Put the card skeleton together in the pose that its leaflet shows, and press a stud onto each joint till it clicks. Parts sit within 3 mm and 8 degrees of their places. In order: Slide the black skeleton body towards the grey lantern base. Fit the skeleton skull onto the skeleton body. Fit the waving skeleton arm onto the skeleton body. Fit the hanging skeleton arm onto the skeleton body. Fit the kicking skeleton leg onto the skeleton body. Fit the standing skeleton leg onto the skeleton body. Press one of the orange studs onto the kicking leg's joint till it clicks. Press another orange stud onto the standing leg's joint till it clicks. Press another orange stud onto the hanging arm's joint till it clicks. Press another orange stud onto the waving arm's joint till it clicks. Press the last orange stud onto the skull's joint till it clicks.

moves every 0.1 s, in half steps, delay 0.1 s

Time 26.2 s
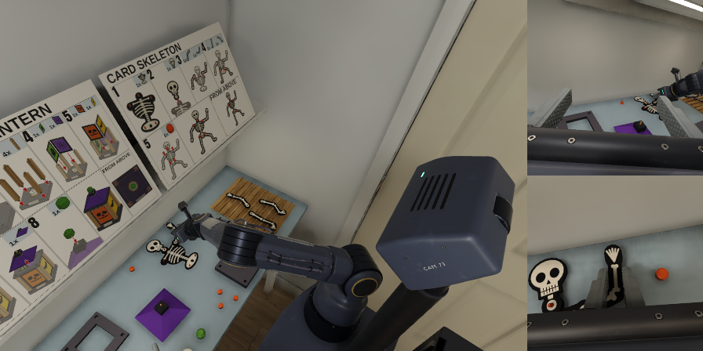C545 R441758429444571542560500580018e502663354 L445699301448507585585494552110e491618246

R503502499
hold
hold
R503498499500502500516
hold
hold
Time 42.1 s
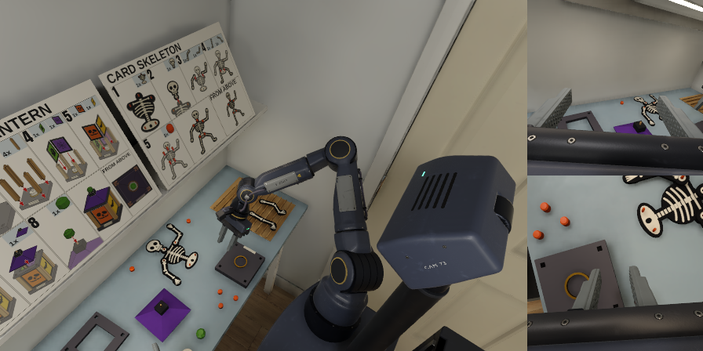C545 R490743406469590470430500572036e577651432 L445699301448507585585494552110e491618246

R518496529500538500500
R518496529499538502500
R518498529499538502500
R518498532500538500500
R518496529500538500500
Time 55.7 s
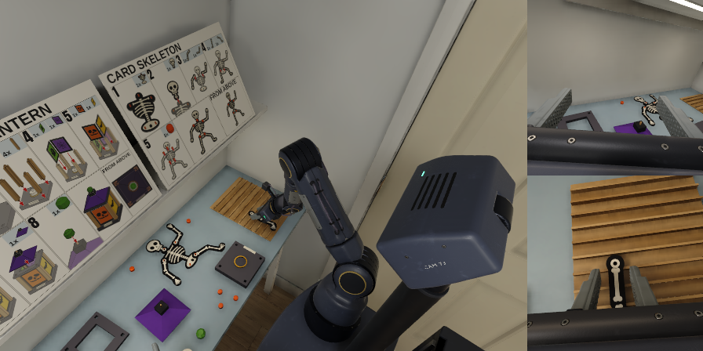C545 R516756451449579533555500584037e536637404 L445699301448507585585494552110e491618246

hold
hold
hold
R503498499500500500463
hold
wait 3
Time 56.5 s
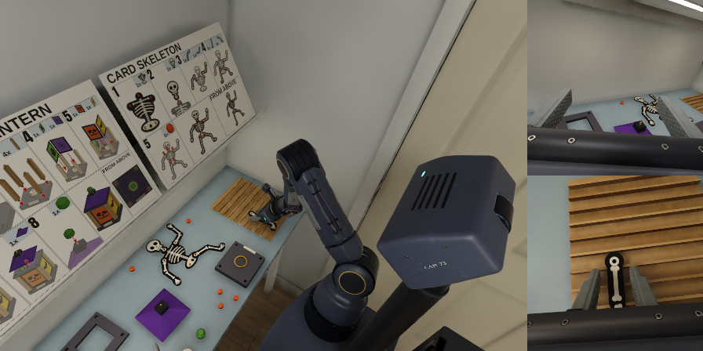C545 R516756451449579533555500584024e536637405 L445699301448507585585494552110e491618246

hold
hold
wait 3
R494480494
R488464486e510468471
R469458463500498500500e504462454
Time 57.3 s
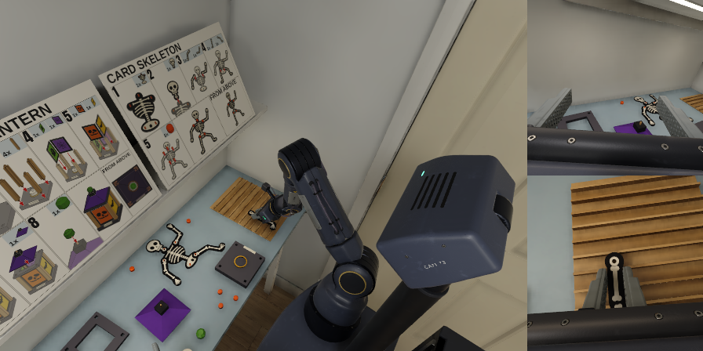C545 R514753450449579533555500584020e537634402 L445699301448507585585494552110e491618246

R451462441500496500500e495464441
R436470427500496500500
R432482422500494500500
R430490419500494500500
R431494420500494500500
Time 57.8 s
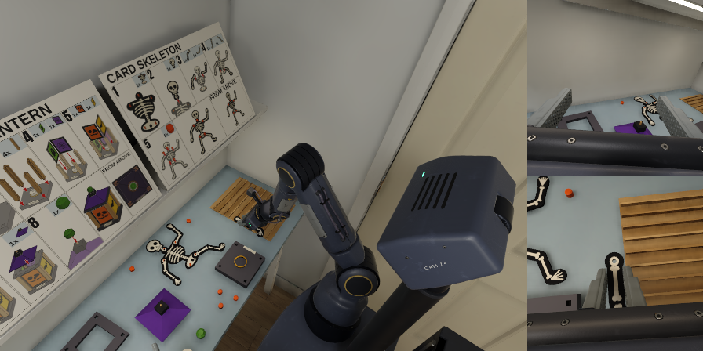C545 R498746431448579531551500586020e532627384 L445699301448507585585494552110e491618246

R432498422
R431502420499496502500
R431506420499494502500e459516415
R435510425500494500500e456526402
R442512433502496501500e460532402
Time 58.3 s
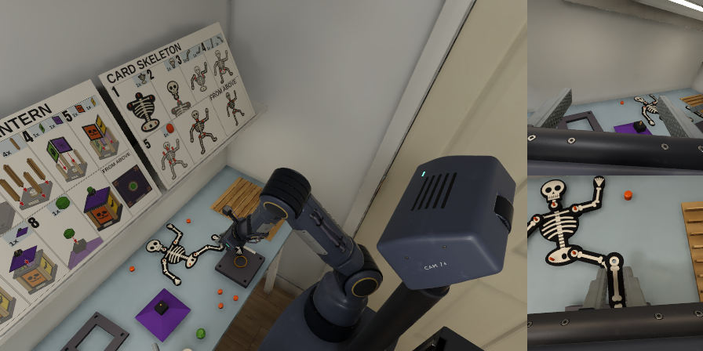C545 R479747410446580528547500588020e522630361 L445699301448507585585494552110e491618246

R450512443502496501500e471532415
R463510457e481526442
R475508471500498500500e488518461
R488504486e493512480
Re499504495
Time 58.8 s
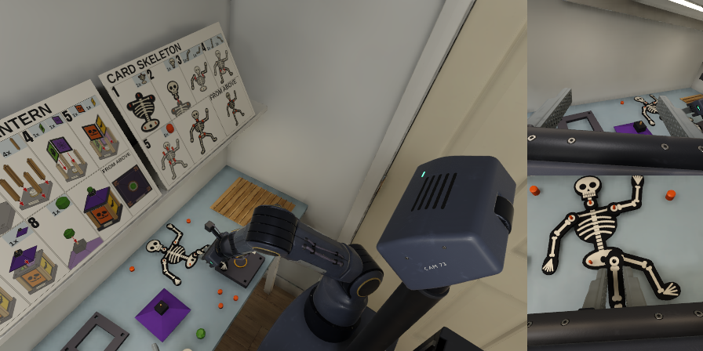C545 R470750399446579528545499589020e518636347 L444699301448507585585494552110e491618246

hold
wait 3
R503498502
hold
hold
hold
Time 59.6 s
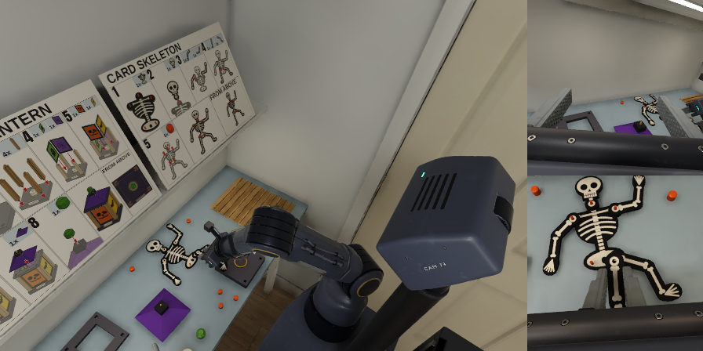C545 R470750399446579528545499589020e518636347 L444699301448507585585494552110e491618246

R493500489
R484504476e495512474
R474510469500498500500e491522460
R474514469e489526463
R483518478e488524474
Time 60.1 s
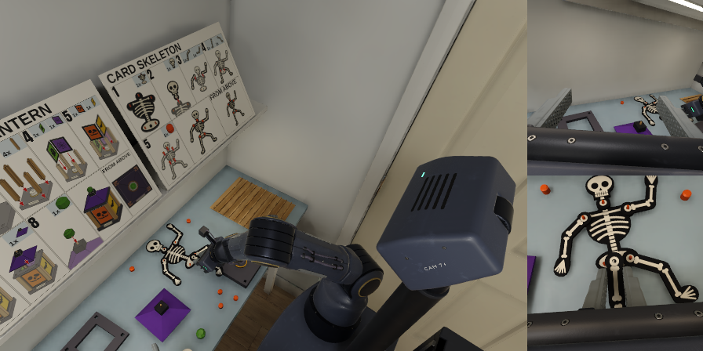C545 R465752393446579527544499590020e516640340 L444699301448507585585494552110e491618246

R494520490e486524485
R499520497e487526487
R500516500e488524486
R502514501e488522486
R503512499e489522487
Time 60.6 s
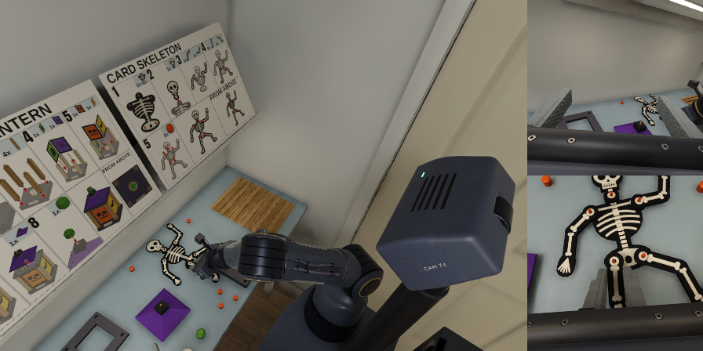C545 R464757392446579527544500590020e513646336 L445699301448507585585494552110e491618246

R503508499e494514490
hold
hold
hold
R502500501499500502516
hold
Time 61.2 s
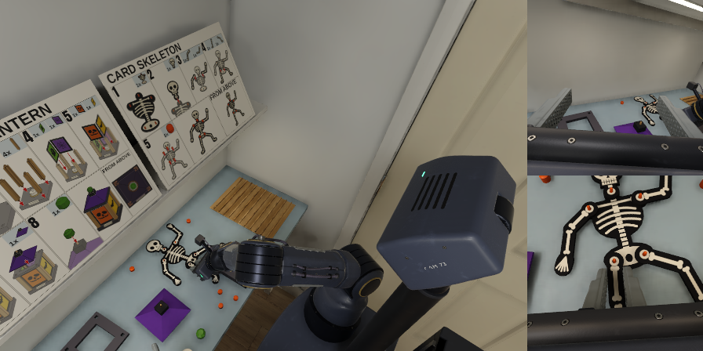C545 R464758392445579527544500590020e512648335 L444699301448507585585494552110e491618246

R504498500500500500500
hold
hold
R502500501
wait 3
R501480505500500500494
